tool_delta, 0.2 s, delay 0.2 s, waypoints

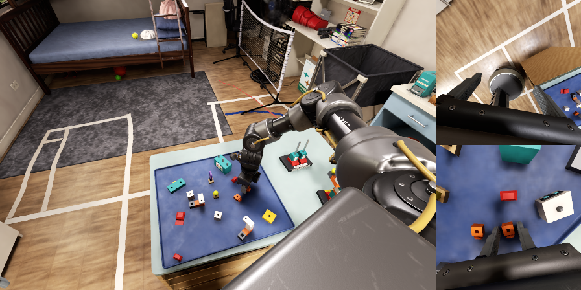R 123 758 483, 0 100 -1, 52 1 85, 36. L -460 480 30, 1 100 0, 46 -1 89, 110. Base. Camera 779, 0 72 70, 100 0 0

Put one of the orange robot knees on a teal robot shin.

R500500500500500500464 L500501500 B500500499
